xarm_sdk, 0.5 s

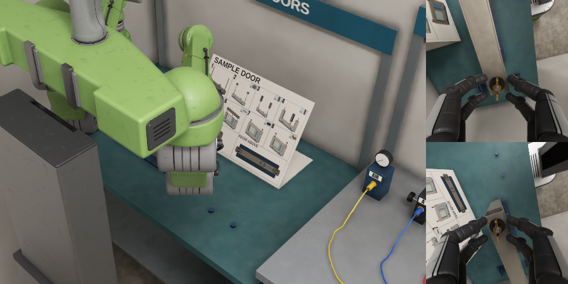R 490 172 1034, 1 0 -100, -95 30 -1, 33, tips 18 -24 147, 18 25 147, -18 24 146, -18 -25 146. L 489 521 1035, 0 -1 -100, -96 28 0, 33, tips 19 25 147, 18 -25 146, -18 -25 147, -18 24 147. Base. Camera -538 -820 2121, 57 51 -64, 67 -74 1
right.set_servo_cartesian([489.6, 171.8, 1034.0, -179.7, 0.1, -107.5])
right.set_gripper_position(222)
right.move_thumb(18.0, -24.1, 146.9)
right.move_index(18.4, 24.8, 146.6)
right.move_middle(-18.4, 24.5, 146.3)
right.move_ring(-18.4, -25.0, 146.4)
left.set_servo_cartesian([488.9, 521.0, 1034.8, 179.9, -0.3, -106.1])
left.set_gripper_position(225)
left.move_thumb(18.6, 24.6, 146.5)
left.move_index(18.4, -24.8, 146.2)
left.move_middle(-18.4, -24.7, 146.6)
left.move_ring(-18.4, 24.5, 146.7)
base.move(0.0, 0.0, 0.0)

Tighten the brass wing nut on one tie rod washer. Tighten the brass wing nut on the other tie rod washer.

right.set_servo_cartesian([489.5, 171.8, 1034.0, -179.7, 0.0, -106.1])
right.set_gripper_position(158)
right.move_thumb(18.0, -18.1, 146.9)
right.move_index(18.4, 19.8, 146.6)
right.move_middle(-18.4, 20.5, 146.3)
right.move_ring(-18.4, -21.0, 146.4)
left.set_servo_cartesian([489.1, 521.9, 1034.8, 180.1, 0.0, -104.9])
left.set_gripper_position(174)
left.move_thumb(18.6, 19.6, 146.5)
left.move_index(18.4, -20.8, 146.2)
left.move_middle(-18.4, -19.7, 146.6)
left.move_ring(-18.4, 19.5, 146.7)
base.move(-0.1, 0.0, 0.0)
